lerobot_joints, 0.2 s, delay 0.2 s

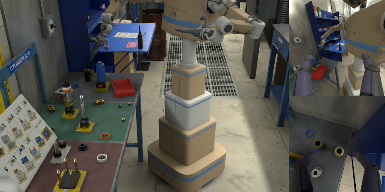R joints 86 61 -121 85 -35 -26 -129, 475 -537 162, 46 -27 -84, -50 -86 0, 88, tips 0 -56 146, 0 49 147. L joints 41 73 -29 102 -67 73 125, 282 257 484, -22 -97 -7, -97 23 -6, 126, tips 0 75 146, 0 -74 147. Torso joints 675. Base. Camera 1620 1534 1013, -55 -70 -46, -78 63 -3
{"right_j1.pos": 85.8, "right_j2.pos": 61.0, "right_j3.pos": -121.1, "right_j4.pos": 85.0, "right_j5.pos": -35.1, "right_j6.pos": -25.6, "right_j7.pos": -129.5, "right_grip.pos": 70, "right_thumb_x.pos": 0.0, "right_thumb_y.pos": -55.6, "right_thumb_z.pos": 146.2, "right_index_x.pos": 0.0, "right_index_y.pos": 49.4, "right_index_z.pos": 146.9, "left_j1.pos": 41.0, "left_j2.pos": 73.1, "left_j3.pos": -29.5, "left_j4.pos": 102.4, "left_j5.pos": -66.7, "left_j6.pos": 72.6, "left_j7.pos": 124.5, "left_grip.pos": 100, "left_thumb_x.pos": 0.0, "left_thumb_y.pos": 74.6, "left_thumb_z.pos": 146.0, "left_index_x.pos": 0.0, "left_index_y.pos": -74.1, "left_index_z.pos": 146.5, "t1.pos": 675.0, "forward.pos": 0.0, "left.pos": 0.0, "turn_left.pos": 0.0}

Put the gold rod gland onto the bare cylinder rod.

{"right_j1.pos": 73.9, "right_j2.pos": 54.2, "right_j3.pos": -122.4, "right_j4.pos": 68.4, "right_j5.pos": -22.1, "right_j6.pos": -18.7, "right_j7.pos": -132.8, "right_grip.pos": 53, "right_thumb_x.pos": 0.0, "right_thumb_y.pos": -42.6, "right_thumb_z.pos": 146.2, "right_index_x.pos": 0.0, "right_index_y.pos": 40.8, "right_index_z.pos": 146.8, "left_j1.pos": 41.0, "left_j2.pos": 73.2, "left_j3.pos": -29.4, "left_j4.pos": 102.5, "left_j5.pos": -66.7, "left_j6.pos": 72.7, "left_j7.pos": 124.5, "left_grip.pos": 100, "left_thumb_x.pos": 0.0, "left_thumb_y.pos": 74.6, "left_thumb_z.pos": 146.0, "left_index_x.pos": 0.0, "left_index_y.pos": -74.1, "left_index_z.pos": 146.5, "t1.pos": 674.9, "forward.pos": -0.1, "left.pos": -0.1, "turn_left.pos": 0.0}
